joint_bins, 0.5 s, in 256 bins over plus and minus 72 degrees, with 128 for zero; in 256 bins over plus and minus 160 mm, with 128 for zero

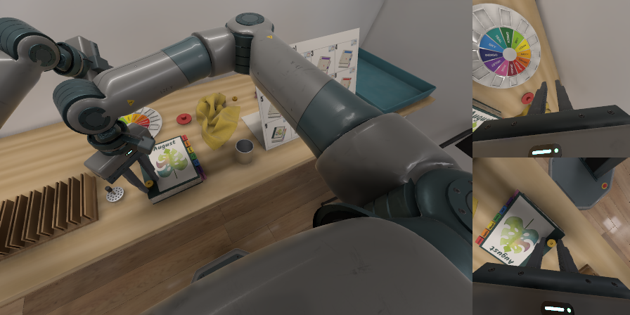R joints 93 7 -91 113 -88 88 -110, 444 78 53, 0 0 -100, -59 81 0, 31. L joints 74 27 -59 96 62 -74 -48, 762 35 161, 52 -45 -73, 75 -16 64, 22. Torso joints 590. Base. Head -27 54. Camera 121 -32 505, 52 -26 -81, -45 -89 0

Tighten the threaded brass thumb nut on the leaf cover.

129 128 127 128 128 128 76 61 128 128 128 128 128 128 128 44 127 128 128 128 128 128
